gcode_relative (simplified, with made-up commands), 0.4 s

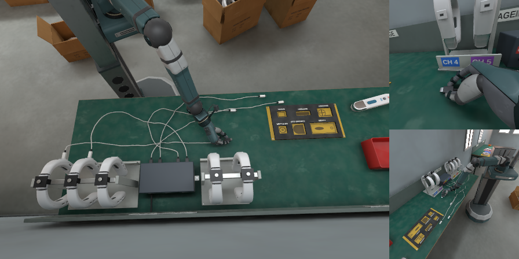R 296 -681 8, 66 -36 -67, -48 -88 0, 2, tips 17 35 124, 24 61 127, 6 43 65. Base. Camera 62 -892 989, 11 31 -94, 91 -41 -3

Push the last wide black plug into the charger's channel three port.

G91 G1 X-6.8 Y3.3 Z35.7 A-0.2 B0.1 C-0.2 S0.0
M100 (thumb) 1.7 -5.2 3.0
M100 (index) -1.0 4.8 3.3
M100 (middle) 0.0 1.1 -1.7
